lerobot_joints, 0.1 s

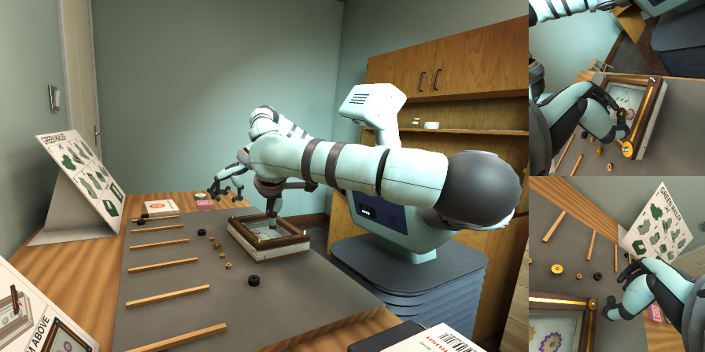R joints 143 60 -104 110 -127 100 -105, 580 -130 926, 0 0 -100, 88 -47 0, 18, tips 14 18 91, 14 61 92, 5 37 62. L joints 119 54 -79 92 -69 82 99, 516 18 905, 1 0 -100, 44 90 1, 7, tips 15 -24 91, 15 -51 92, 6 -36 55. Torso joints 85. Base. Camera 783 514 1131, -43 -88 -19, -90 43 5
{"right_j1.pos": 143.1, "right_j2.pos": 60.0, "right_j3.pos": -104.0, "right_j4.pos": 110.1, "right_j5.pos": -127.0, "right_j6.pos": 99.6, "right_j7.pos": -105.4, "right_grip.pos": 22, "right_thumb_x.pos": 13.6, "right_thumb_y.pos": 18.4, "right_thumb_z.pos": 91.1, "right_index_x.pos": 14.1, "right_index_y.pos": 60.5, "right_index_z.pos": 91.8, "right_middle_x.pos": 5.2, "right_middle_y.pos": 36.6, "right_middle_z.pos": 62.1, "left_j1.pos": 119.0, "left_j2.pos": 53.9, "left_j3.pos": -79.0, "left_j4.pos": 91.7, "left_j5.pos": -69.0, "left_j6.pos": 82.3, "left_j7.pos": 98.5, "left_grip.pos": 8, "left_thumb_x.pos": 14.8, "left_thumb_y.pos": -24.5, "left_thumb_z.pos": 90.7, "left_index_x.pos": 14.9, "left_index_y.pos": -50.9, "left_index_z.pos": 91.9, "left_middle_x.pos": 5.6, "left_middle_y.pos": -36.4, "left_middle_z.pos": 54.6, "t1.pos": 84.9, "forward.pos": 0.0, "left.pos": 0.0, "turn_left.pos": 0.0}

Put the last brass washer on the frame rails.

{"right_j1.pos": 140.7, "right_j2.pos": 52.0, "right_j3.pos": -104.2, "right_j4.pos": 103.0, "right_j5.pos": -127.3, "right_j6.pos": 101.3, "right_j7.pos": -101.0, "right_grip.pos": 22, "right_thumb_x.pos": 13.7, "right_thumb_y.pos": 18.3, "right_thumb_z.pos": 91.1, "right_index_x.pos": 13.2, "right_index_y.pos": 60.9, "right_index_z.pos": 91.8, "right_middle_x.pos": 5.2, "right_middle_y.pos": 36.5, "right_middle_z.pos": 61.4, "left_j1.pos": 118.1, "left_j2.pos": 59.6, "left_j3.pos": -77.3, "left_j4.pos": 104.7, "left_j5.pos": -68.3, "left_j6.pos": 77.3, "left_j7.pos": 106.9, "left_grip.pos": 0, "left_thumb_x.pos": 15.3, "left_thumb_y.pos": -27.9, "left_thumb_z.pos": 89.2, "left_index_x.pos": 15.3, "left_index_y.pos": -46.2, "left_index_z.pos": 89.6, "left_middle_x.pos": 5.6, "left_middle_y.pos": -36.4, "left_middle_z.pos": 54.5, "t1.pos": 84.8, "forward.pos": 0.0, "left.pos": 0.0, "turn_left.pos": 0.0}
